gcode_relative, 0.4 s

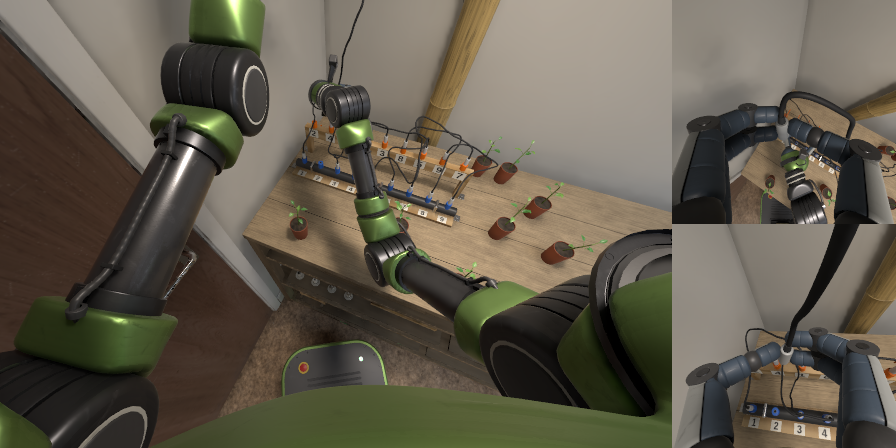R 792 -106 1176, 84 -33 -44, -37 -93 -1, 5, tips 0 -11 128, 12 10 130, -12 12 131. L 786 -41 1497, 65 3 -76, -6 -99 -9, 5, tips 0 11 128, 12 -11 130, -12 -12 131. Base. Camera 103 -9 1610, 50 -7 -86, -13 -99 0

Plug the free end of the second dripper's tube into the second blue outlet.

T1 G91 G1 X2.4 Y-2.7 Z0.0 A-3.2 B-7.5 C0.2 S0.0
T2 G91 G1 X0.0 Y0.0 Z0.0 A0.0 B0.0 C0.0 S0.0
